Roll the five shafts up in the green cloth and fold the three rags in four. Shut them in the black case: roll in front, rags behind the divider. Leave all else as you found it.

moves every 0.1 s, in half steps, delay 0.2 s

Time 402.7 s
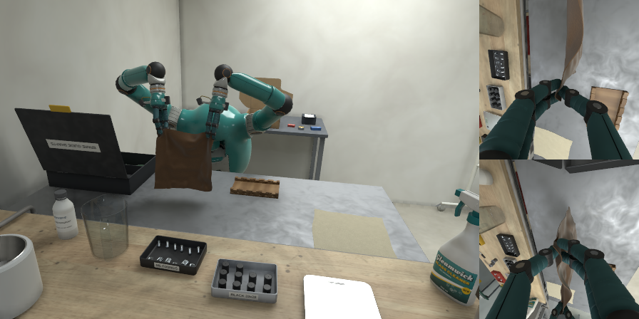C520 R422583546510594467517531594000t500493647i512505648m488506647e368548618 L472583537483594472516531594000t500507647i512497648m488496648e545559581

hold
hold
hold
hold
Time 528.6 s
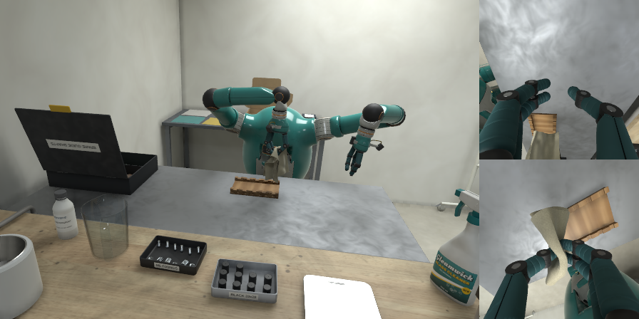C520 R535604556500600500418500557000t500492644i512508645m488509645e465557586 L607613534483598503483500401026t500522645i512479647m488479646e664568589

B491460500
L500500500 B491459500
B491460500
B491460500
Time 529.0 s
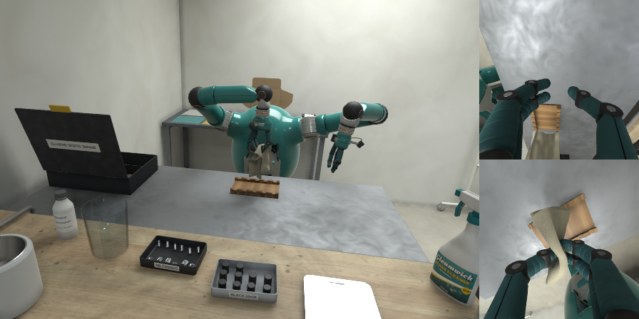C520 R518604563500600500418500557000t500492644i512508645m488509645e448557593 L591613541483598503483500401026t500522645i512479647m488479646e648568595

B491461499
B491461499
B491461500
B492463500
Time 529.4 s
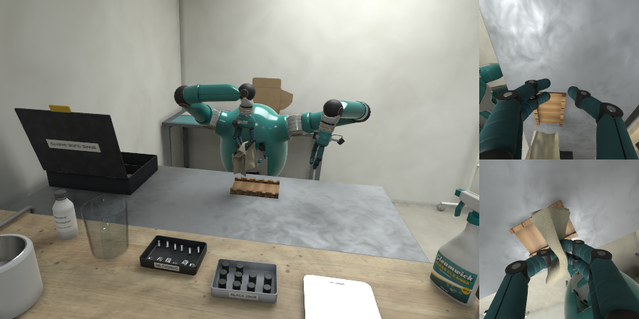C520 R502604570500600500418500557000t500492644i512508645m488509645e432557600 L574613548483598503483500402026t500522645i512479647m488479646e632568602

B492464500
B492465500
B492467500
B492468499
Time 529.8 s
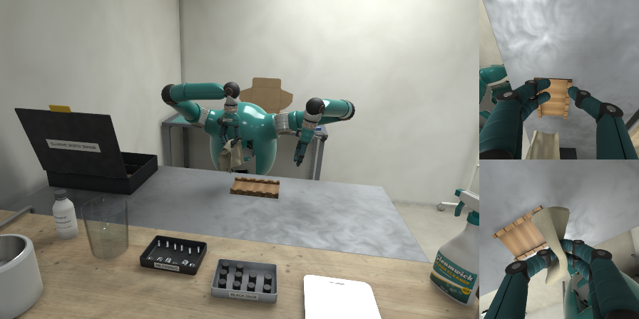C520 R487604576500600500418500557000t500492644i512508645m488509645e417557606 L559613554483598503483500402026t500522645i512479647m488479646e617568608

B493469499
B494471500
B494474500
B495476500
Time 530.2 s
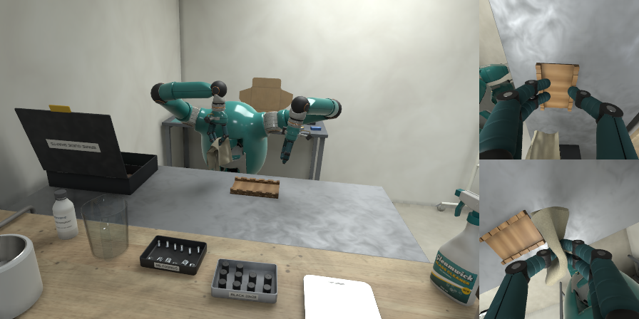C520 R473604582500600500418500557000t500492644i512508645m488509645e405557612 L546613560483598503483500402026t500522645i512479647m488479646e604568614

B495478500
B496480500
B496483500
B496485500
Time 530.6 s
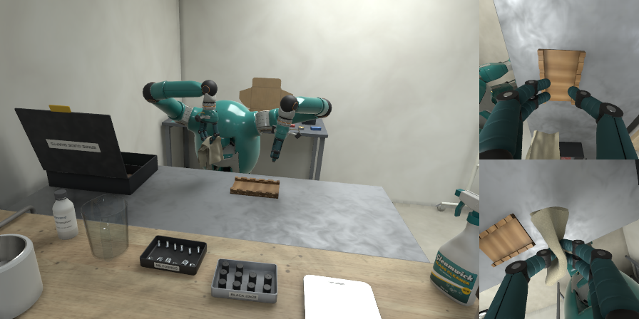C520 R464604586500600500418500557000t500492644i512508645m488509645e396557616 L536613564483598503483500402026t500522645i512479647m488479646e595568618

B497488500
B498491500
B499493500
B499495500
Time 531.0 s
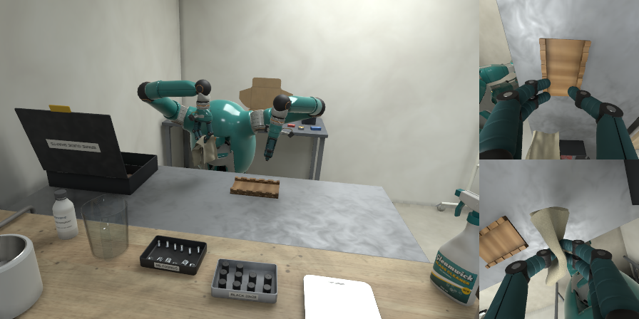C520 R458604589500600500418500557000t500492644i512508645m488509645e390557618 L531613567483598503483500402026t500522645i512479647m488479646e590568620

hold
hold
hold
R502500499
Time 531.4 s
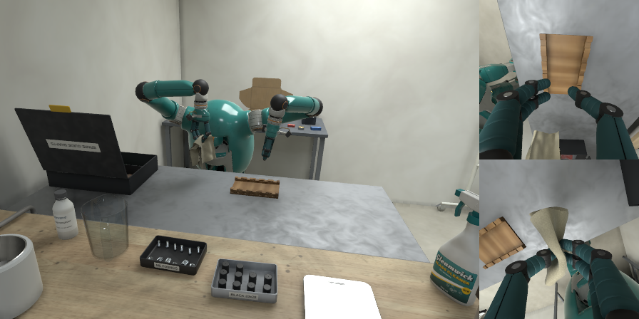C520 R457604589500600500418500557000t500492644i512508645m488509645e389557619 L529613567483598503483500402026t500522645i512479647m488479646e589568620

hold
hold
hold
hold
